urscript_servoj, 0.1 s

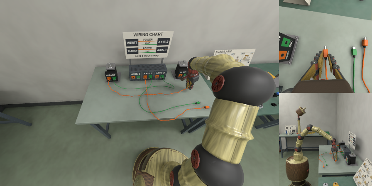R joints 0 18 19 84 -21 50 71, 694 -79 72, 17 -28 -95, -85 -53 0, 19. Torso joints 39. Camera 50 211 703, 58 16 -80, 26 -96 0
servoj([0.0044, 0.3078, 0.3366, 1.4719, -0.3681, 0.8728, 1.2305])
rq_move(219)
set_torso([0.039])

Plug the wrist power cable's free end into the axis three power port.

servoj([-0.0292, 0.2595, 0.3253, 1.5022, -0.3376, 0.8624, 1.0798])
rq_move(255)
